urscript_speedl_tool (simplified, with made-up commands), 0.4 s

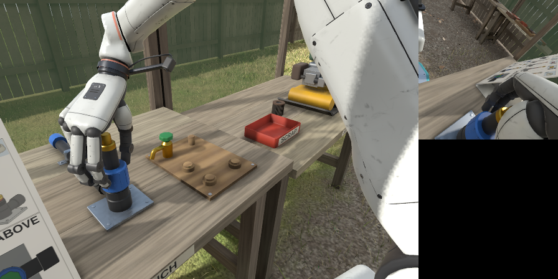R -209 315 451, 0 100 0, -35 0 -94, 60, tips 21 25 177, 34 107 178, 9 107 178, -14 57 94, -30 56 85. Base. Camera 427, 0 48 88, 100 0 0

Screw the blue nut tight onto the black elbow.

speedl(in_tool([-0.001, 0.000, 0.000, 0.01, 0.00, 0.02]), a=5)
rq_move(163)
set_thumb([0.000, 0.012, 0.000])
set_index([0.000, -0.012, 0.000])
set_middle([0.000, -0.019, 0.000])
set_ring([0.000, 0.000, 0.000])
set_little([0.000, 0.000, 0.000])
set_base([0.000, 0.000, 0.000])
